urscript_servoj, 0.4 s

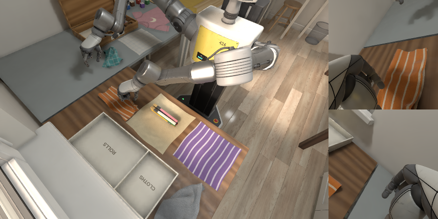R joints -17 114 3 126 54 -36 63, 556 -485 147, 13 -8 -99, 99 0 13, 31, tips 13 18 134, 16 84 135, 7 47 80, -11 43 71. L joints 114 21 -111 105 54 -34 91, 569 -201 83, 1 -1 -100, -71 70 -2, 31, tips 13 -18 134, 16 -84 135, 7 -47 80, -11 -43 71. Torso joints 599. Base. Camera 881 251 774, -46 -32 -83, -64 77 6
servoj([-0.2993, 1.9810, 0.0453, 2.2028, 0.9449, -0.6280, 1.1024]) # right
rq_move(179) # right
set_thumb([0.013, 0.018, 0.134]) # right
set_index([0.016, 0.084, 0.135]) # right
set_middle([0.007, 0.047, 0.080]) # right
set_ring([-0.011, 0.043, 0.071]) # right
servoj([1.9898, 0.3732, -1.9446, 1.8396, 0.9447, -0.5995, 1.5876]) # left
rq_move(178) # left
set_thumb([0.013, -0.018, 0.134]) # left
set_index([0.016, -0.084, 0.135]) # left
set_middle([0.007, -0.047, 0.080]) # left
set_ring([-0.011, -0.043, 0.071]) # left
set_torso([0.599])
set_base([0.000, 0.000, 0.0000])

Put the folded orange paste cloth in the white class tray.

servoj([-0.0900, 1.7020, 0.0631, 2.2320, 1.2386, -0.9098, 0.6453]) # right
rq_move(180) # right
set_thumb([0.014, 0.018, 0.134]) # right
set_ring([-0.011, 0.044, 0.070]) # right
servoj([1.9869, 0.3732, -1.9458, 1.8385, 0.9420, -0.5989, 1.5875]) # left
rq_move(177) # left
set_torso([0.600])
